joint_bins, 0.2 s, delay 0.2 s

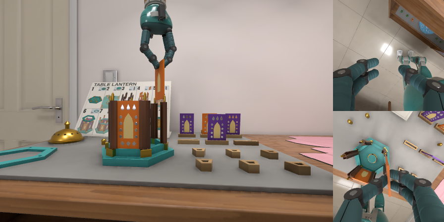R joints 144 57 -94 69 -64 106 -48, 558 -188 254, 0 -7 -100, 0 -100 7, 0, tips 0 -7 145, 12 7 146, -12 8 146. L joints 155 106 -91 122 -54 110 -37, 327 324 235, 0 0 -100, 0 -100 0, 35, tips 0 27 145, 12 -25 146, -12 -25 146. Torso joints 402. Base. Head -25 0. Camera 180 -37 122, 91 -42 0, -42 -91 0

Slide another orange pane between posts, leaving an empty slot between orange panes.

127 129 128 130 128 126 129 0 128 128 128 128 128 128 128 128 128 128 128 128 128 128 128 128 72 128 128 128 128 128 128 128 128 128 128 128 128 128 128 128
